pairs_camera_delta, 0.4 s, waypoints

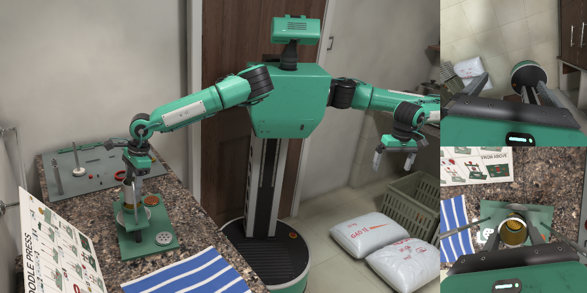R -285 131 1095, -24 92 32, -59 -40 70, 55. L 620 74 1227, -3 88 48, -100 0 -8, 110. Base. Camera 814, 3 -88 -47

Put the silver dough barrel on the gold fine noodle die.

R: position x=+0 y=+5 z=+3 rotation rx=-0.1 ry=+0.2 rz=-0.3 grip=-10 | L: position x=-1 y=+0 z=+0 rotation rx=-0.1 ry=+0.0 rz=+0.0 | base forward=+0 left=+0 turn_left=+0.0
